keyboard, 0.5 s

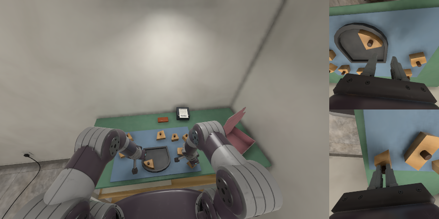R 190 808 341, 28 95 12, -39 0 92, 14. L -153 759 349, 4 96 29, -99 1 13, 40. Base. Camera 868, 0 69 72, 100 0 0

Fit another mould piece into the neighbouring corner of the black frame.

R> a6 r43 w2 x13 L> a41 f1 w24 q23
